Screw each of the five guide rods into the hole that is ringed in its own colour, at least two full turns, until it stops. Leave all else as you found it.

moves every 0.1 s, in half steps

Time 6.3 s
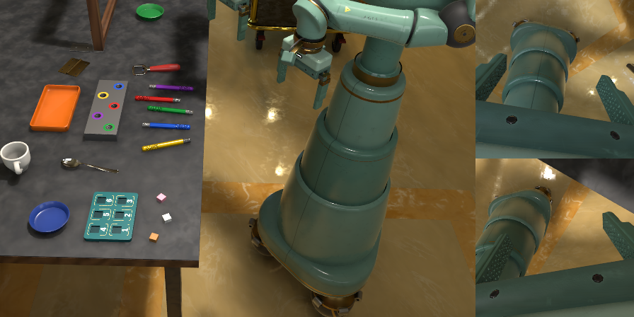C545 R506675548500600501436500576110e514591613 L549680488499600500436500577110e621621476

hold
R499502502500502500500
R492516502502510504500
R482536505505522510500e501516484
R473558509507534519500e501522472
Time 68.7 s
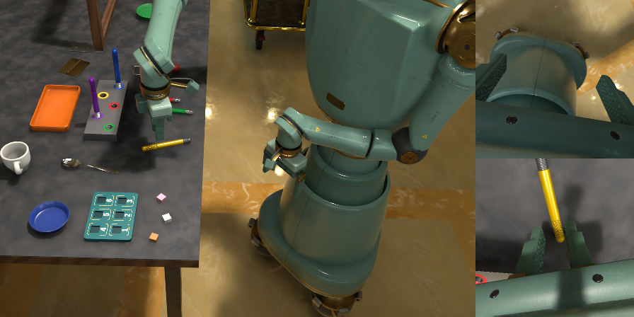C545 R466712483500600501533501406026e479644552 L549759488499600500436500577110e620704474

hold
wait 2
R500500500
R500502500
hold
hold
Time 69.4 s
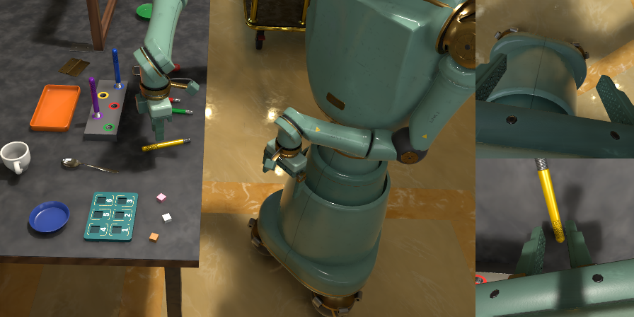C545 R466712483500600501532501405026e479644552 L549760488499600500436500577110e620704474

hold
R500522500
R500546500
R500550500
R500538500
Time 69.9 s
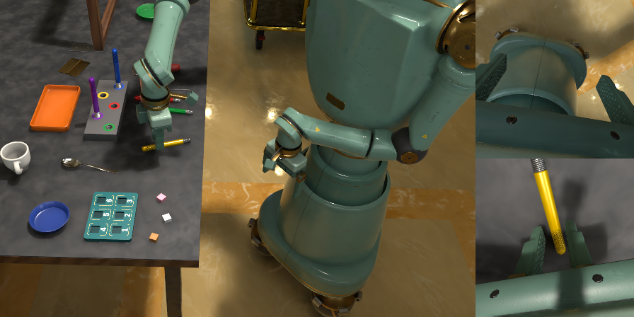C545 R466721483500600501533501405026e480648551 L549760488499600500436500577110e620704474

R502524501
R502512501
R500504500
hold
hold
R500500500500500500474
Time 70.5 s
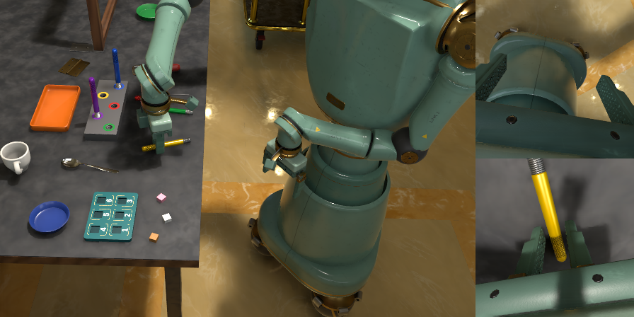C545 R466723483500600501532501405026e481650551 L549759488499600500436500577110e620704474

hold
hold
R502498501
hold
hold
R496472502500502507500
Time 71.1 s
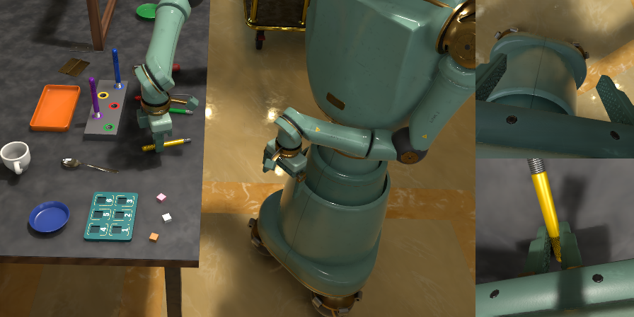C545 R466723483499600501532501405013e481650551 L549760488499600500436500577110e620704474

R490444508500506519500
R474430526500510536500
R457432544502514552500
R446440553501516560500
R443452556499516564500
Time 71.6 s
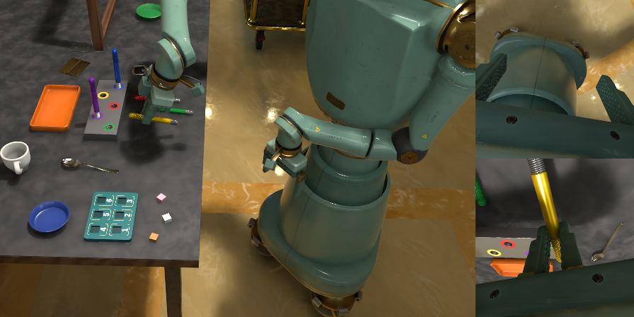C545 R456706492458591504518512403013e478641560 L549760488499600500436500577110e620704474

R441460557498514565500
R441466557495514566500
R440468556493514567500
R443470556493512567500e503512525
R441474557493510567500
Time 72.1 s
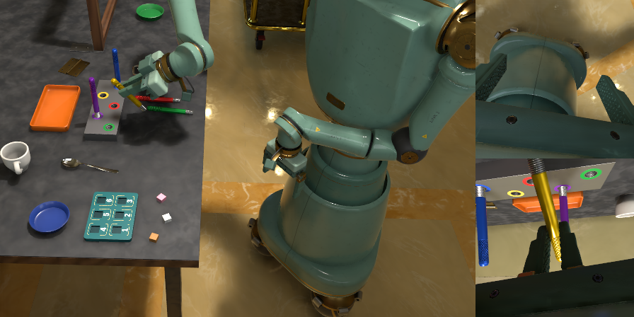C545 R440697508414551508498512401013e478641569 L549759488499600500436500577110e620704474

R439474561491508566500
R437478564490504563500
R437480564490502560500
R449488553491502547500
R465498539495502530500e503510507
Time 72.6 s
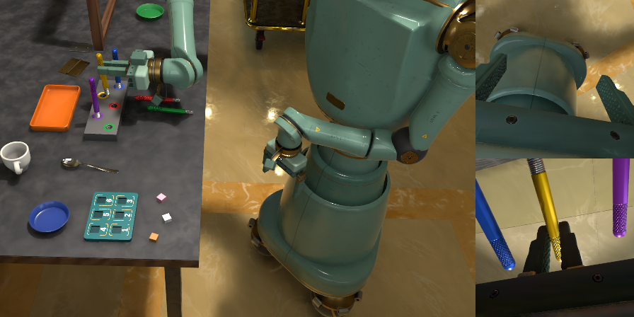C545 R425693523400503509491501400013e480647576 L549759489499600500436500577110e620704474

R481502521499500513500
hold
hold
hold
hold
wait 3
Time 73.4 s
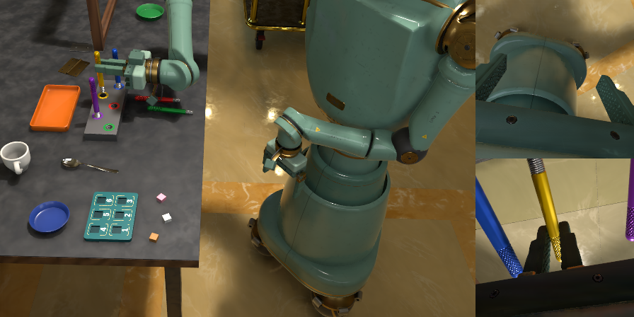C545 R424693525400500508492501400013e480647576 L549759488499600500436500577110e620704474

R500508500
R500514500
R500514500
R502510501
R502508501
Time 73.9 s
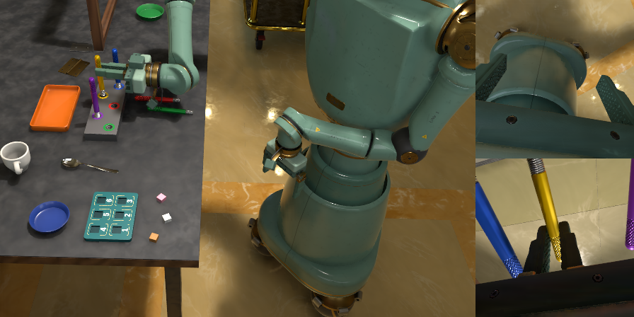C545 R424696525400500509491501400013e480649575 L549759488499600500436500577110e620704474

R501504498
R501504498
R500504500500504500500
R500504500500520500500
R499504502500536500500
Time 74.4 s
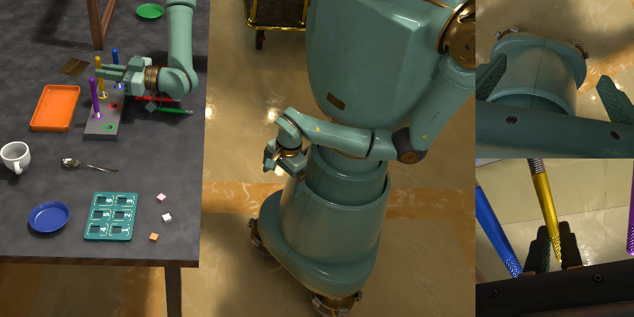C545 R424697525402500519481501402013e481651573 L549759489499600500436500577110e620704474

R502504501498544499500
R502504501497546501500
R502502501498546499500
R502500501498542499500
R503498499498526499500e512514460
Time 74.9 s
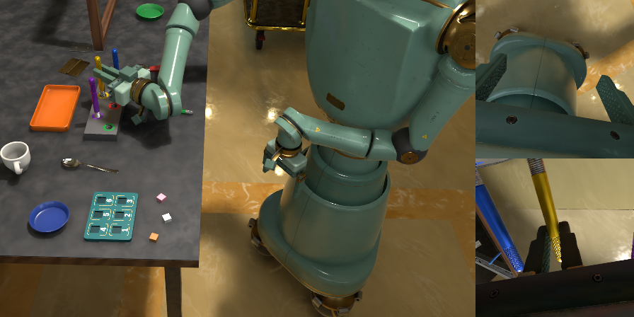C545 R424697526417499556444501417013e486663558 L549760488499600500436500577110e620704474

R501494498
hold
R501492498
hold
hold
R500496500
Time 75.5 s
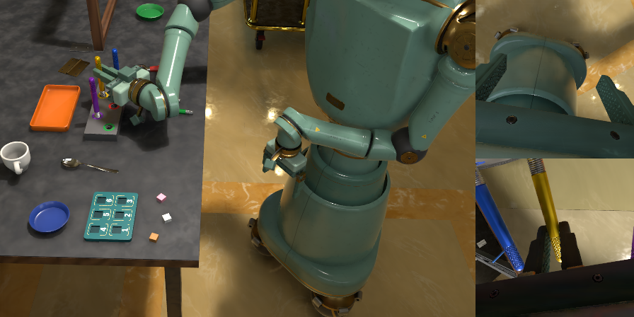C545 R424697526418500557443501418013e486663556 L549759488499600500436500577110e620704474

R500498500499500502513
hold
hold
R502502501
R502502501499500497500
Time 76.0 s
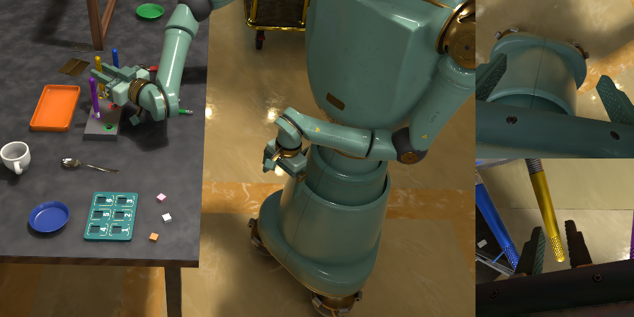C545 R424697526418500557443500418026e486663556 L549760488499600500436500577110e620704474

R502500501493500486500
R500496500481500471500
R499496502471502457500
R502496501464502448500
R503498499460500443500
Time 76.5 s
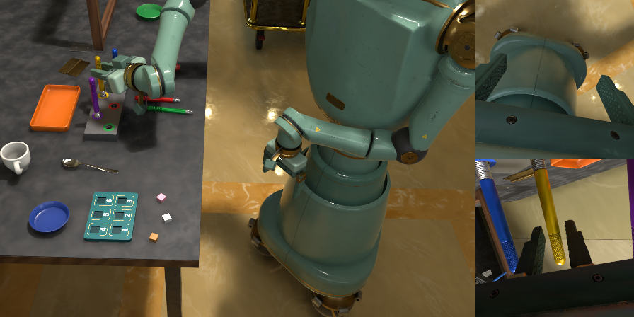C545 R424696526424535554442501418026e482656563 L549760488499600500436500577110e620704474

R503498499461500442500
R503496499461500442500
R503496499460500443500e491462537
R503496499460500443500
R503496499460500443500
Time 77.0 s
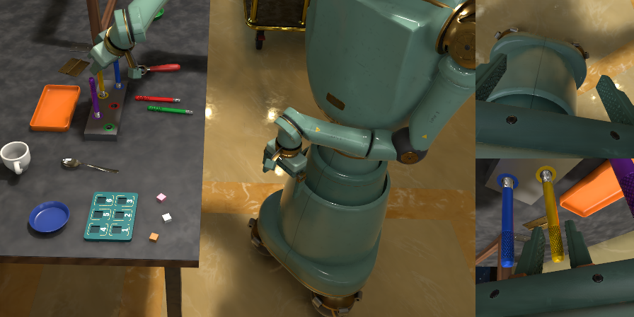C545 R425696525456584531443501418026e479647573 L549759488499600500436500577110e620704474

R503494499460500441500
R504494498460500443500
R504494498469500456500
R503494499479500470500
R503496499489500484500
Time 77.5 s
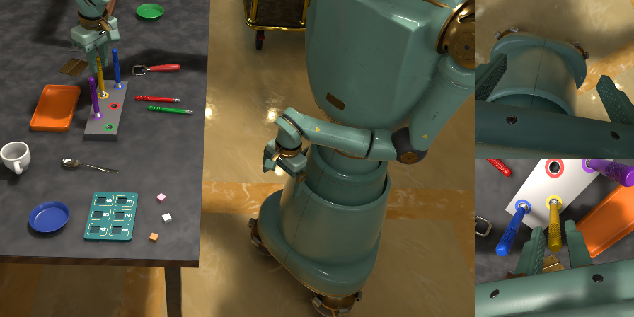C545 R425695525498600502443500418026e479644573 L549760488499600500436500577110e620704474

hold
hold
hold
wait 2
R501498503
hold
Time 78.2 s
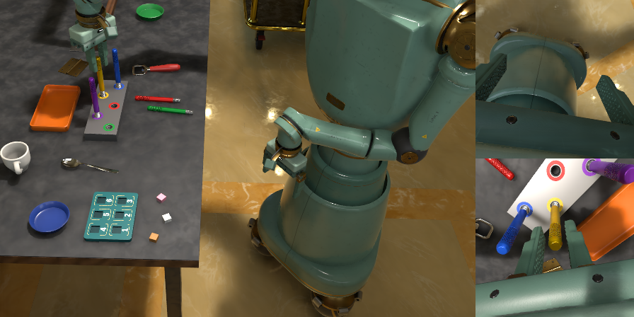C545 R425694525500600500443500418026e479644573 L549759488499600500436500577110e620704474

hold
R500500500
hold
R500500500500480500500
R502498501500444500500
R503498499500440500474
R501498498500468500500
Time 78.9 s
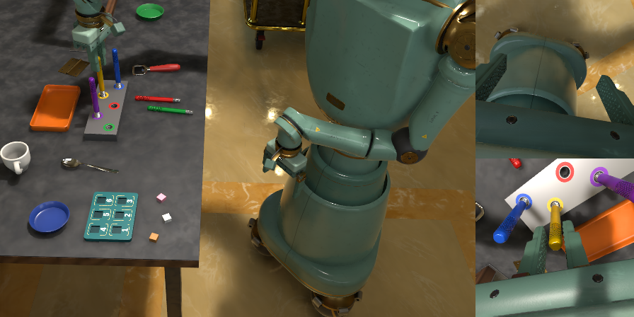C545 R425694525500600500469500405013e479644573 L549759488499600500436500577110e620704474

hold
hold
R502500501500526500500
R502500501500572500500
R502500501500604500500
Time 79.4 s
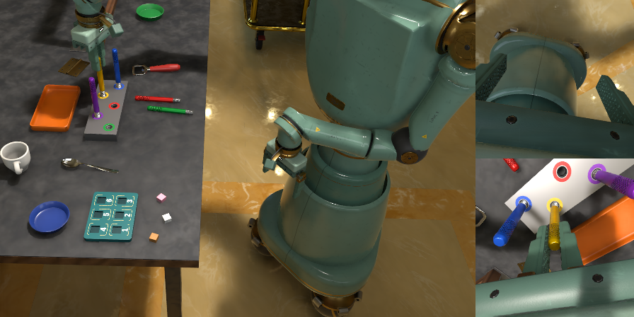C545 R425694525500600500450500413013e479644573 L549759488499600500436500577110e620704474

R502500501500616500500
R502500501500616500500
R502500501500616500500
R502500501500616500500
R502500501500616500500
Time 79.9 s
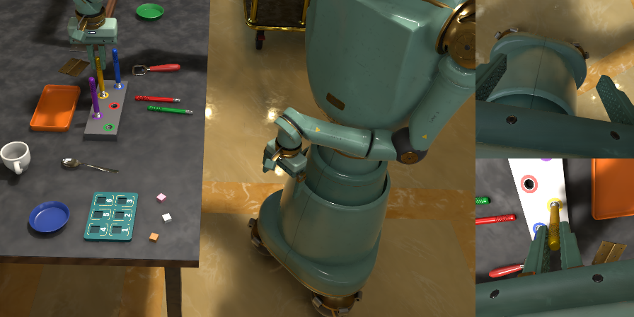C545 R425695525500600500400500503013e478642574 L549760488499600500436500577110e620704474

R502500501500616500500
R502500501500616500500
R502500501500616500500e498482503
R502500501500618500500
R502500501500616500500
